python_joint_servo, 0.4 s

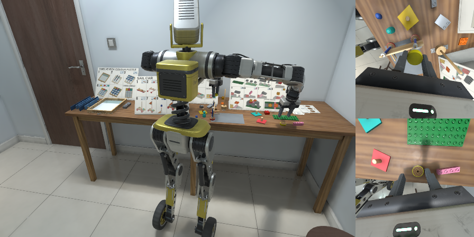R joints 70 65 -97 59 -73 55 -41, 480 -504 72, 19 14 -97, 49 -87 -3, 52. L joints 67 0 -71 65 -119 96 134, 486 -35 152, 0 0 -100, 96 -28 0, 37. Torso joints 458. Base. Camera -889 -400 643, 81 40 -44, 43 -90 -3
right.servo_j([1.222, 1.129, -1.698, 1.027, -1.270, 0.953, -0.723])
right.gripper.move(0.052)
left.servo_j([1.162, 0.000, -1.235, 1.142, -2.085, 1.683, 2.331])
left.gripper.move(0.037)
torso.move(0.458)
base.move(0.000, 0.000, 0.000)

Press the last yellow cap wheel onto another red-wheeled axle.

right.servo_j([1.192, 1.096, -1.707, 0.979, -1.289, 0.920, -0.721])
left.servo_j([1.161, 0.001, -1.234, 1.143, -2.085, 1.683, 2.330])
left.gripper.move(0.027)
